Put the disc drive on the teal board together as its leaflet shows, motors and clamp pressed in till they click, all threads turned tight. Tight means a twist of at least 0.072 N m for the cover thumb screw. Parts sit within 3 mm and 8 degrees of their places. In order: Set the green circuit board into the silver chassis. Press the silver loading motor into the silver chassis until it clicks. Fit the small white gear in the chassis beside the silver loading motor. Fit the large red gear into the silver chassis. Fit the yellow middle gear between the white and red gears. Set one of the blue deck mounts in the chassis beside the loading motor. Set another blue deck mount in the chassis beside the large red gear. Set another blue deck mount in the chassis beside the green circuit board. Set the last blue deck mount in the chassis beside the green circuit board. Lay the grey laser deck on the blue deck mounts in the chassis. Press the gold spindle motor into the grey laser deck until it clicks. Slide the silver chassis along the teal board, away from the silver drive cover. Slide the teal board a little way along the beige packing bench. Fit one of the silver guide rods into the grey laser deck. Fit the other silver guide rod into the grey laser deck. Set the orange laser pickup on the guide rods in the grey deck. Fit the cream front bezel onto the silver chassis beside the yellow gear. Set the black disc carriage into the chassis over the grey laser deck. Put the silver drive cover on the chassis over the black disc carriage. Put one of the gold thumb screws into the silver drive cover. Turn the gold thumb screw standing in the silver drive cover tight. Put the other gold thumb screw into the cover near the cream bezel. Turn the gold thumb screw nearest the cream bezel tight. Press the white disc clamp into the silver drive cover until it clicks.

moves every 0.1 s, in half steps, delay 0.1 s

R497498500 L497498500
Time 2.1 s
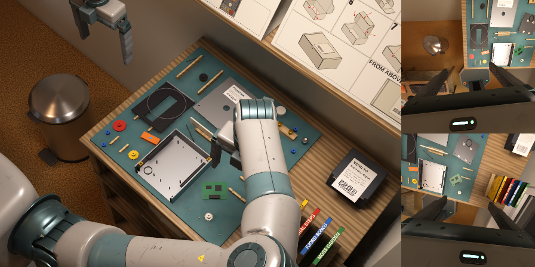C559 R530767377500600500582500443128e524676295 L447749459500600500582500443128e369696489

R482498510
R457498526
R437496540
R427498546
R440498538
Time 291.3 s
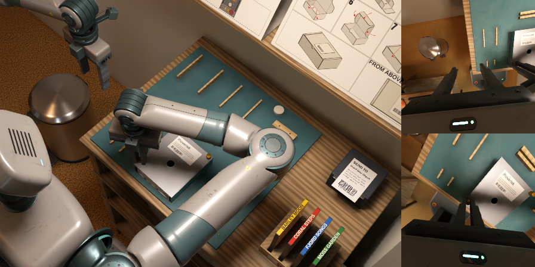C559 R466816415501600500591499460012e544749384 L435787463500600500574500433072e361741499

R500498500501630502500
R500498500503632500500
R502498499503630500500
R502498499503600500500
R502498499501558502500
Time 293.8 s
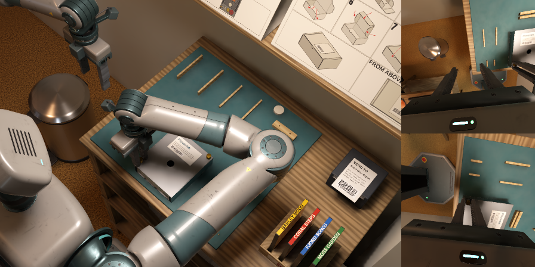C559 R466816415500600501551499586018e545751384 L435787463500600500574500433072e361741499

R502498499499360498500
R500498497500360500500
R499498498500360500500
R500498497500358500500
R500498497502358499500
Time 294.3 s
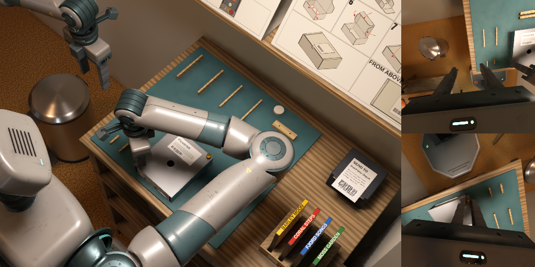C559 R466816415500600500451500587018e544753384 L435787463500600500574500433072e361741499

R500498497502358499500
R500498497502358499500
R499498498500358500500
R499498498500358500500
R500500497500358500500
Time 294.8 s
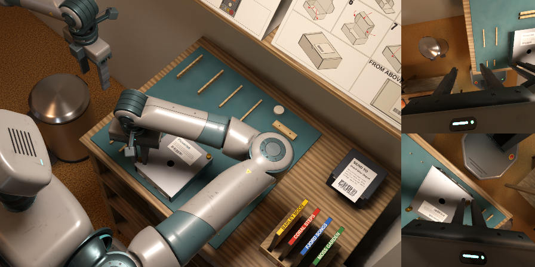C559 R466816415500600501400500499018e544754384 L435787463500600500574500433072e361741499

R500500497500358500500
R500498497499360498500
R500498497499392498500
R500498497502438499500
hold
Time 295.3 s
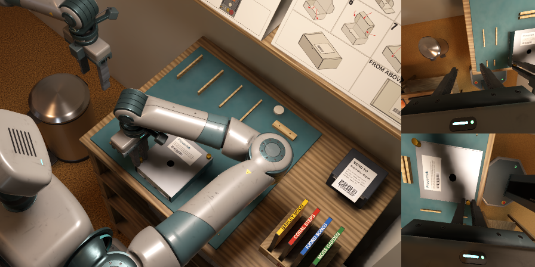C559 R466816415501600500437501422018e544756384 L435787463500600500574500433072e361741499

hold
hold
R500498497500500500482
hold
hold
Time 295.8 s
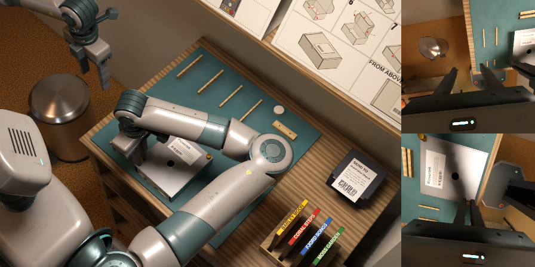C559 R467816415501600501439501421012e544756384 L435787463500600500574500433072e361741499

hold
R500498497500502500500
R500498497500532500500
R500498497500574500500
R500498497500610500500
R500498497500626503500
R500498497501630502500
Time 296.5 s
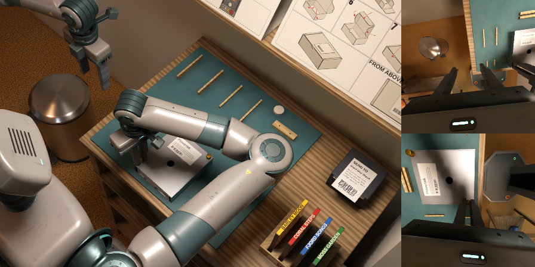C559 R467816415501600501411501454012e544755384 L435787463500600500574500433072e361741499

R500498497501632502500e503492497
R500498497500632500500
R500498497500630500500
R499498498501610502500
R499498498501582502500
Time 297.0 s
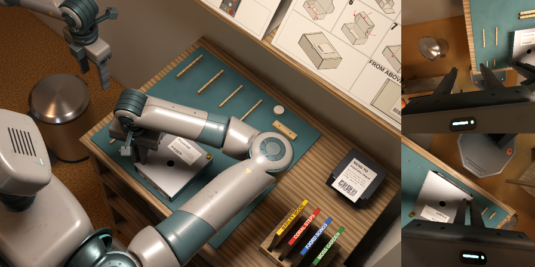C559 R467816415501600501412501548012e544753384 L435787463500600500574500433072e361741499

R499498498501558502500
R499498498501548502500
R500498497501544502500
R500498497501544502500
R500498497501564502500
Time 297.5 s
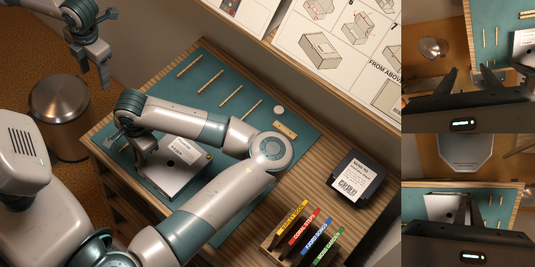C559 R467816415501600501441500581012e544753384 L435787463500600500574500433072e361741499

R500498497501592502500
R500498497501616502500
R499498498501626502500
R499498498501630502500
R499498498501632502500
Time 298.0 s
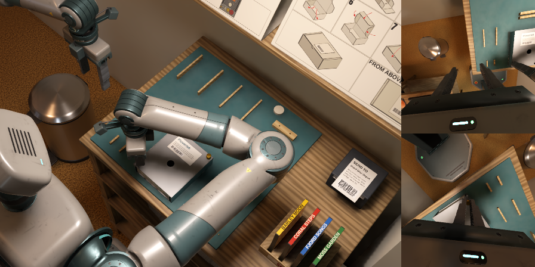C559 R467816415501600501511499599012e544752384 L435787463500600500574500433072e361741499

R499498498501632502500e503492497
R499498498501630502500
R499498498501610502500
R500498497501582502500
R500498497501558502500
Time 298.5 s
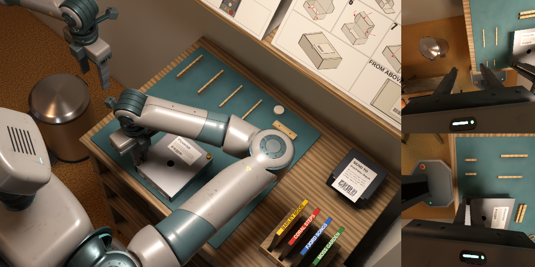C559 R467816415501600501586499551012e545751384 L435787463500600500574500433072e361740499

R500498497500480500500
hold
hold
hold
hold
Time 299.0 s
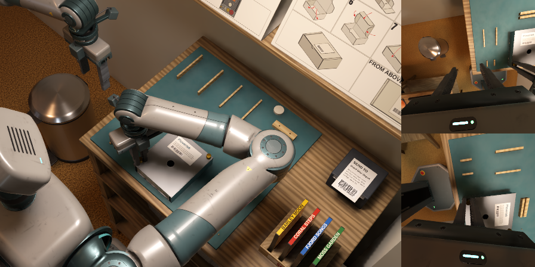C559 R467816415500600501584499554012e545751384 L435787463500600500574500433072e361740499

R500498497500546500500
R500498497500586500500
R500498497500582500500
R500498497500546500500
hold
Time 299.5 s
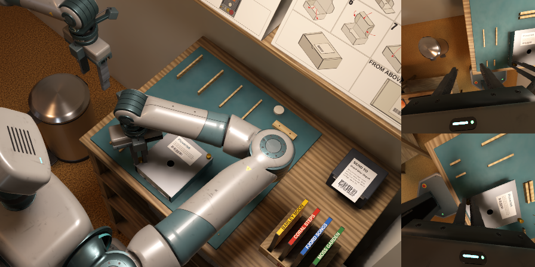C559 R467816415501600501598499519012e545751384 L435787463500600500574500433072e361740499

hold
hold
R499498498500502500528
hold
hold
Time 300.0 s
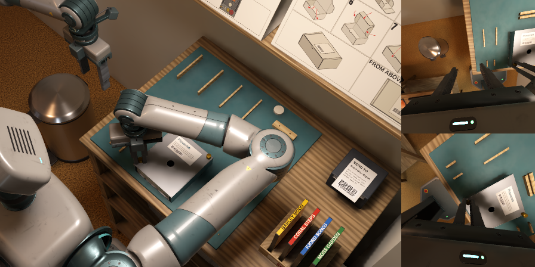C559 R466816415501600500599499515040e544751384 L435787463500600500574500433072e361740499

hold
R503496497
R513476502
R527456511
R559456529502504499500
R590474544500508500500
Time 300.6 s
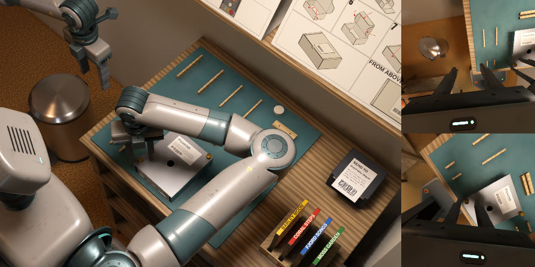C559 R469812417501600500599499515040e547747381 L435787463500600500574500433072e361740499

R612496555500516500500
R622508557500520500500
R622514557502524499500
R620514558502524499500
R620514558502526499500
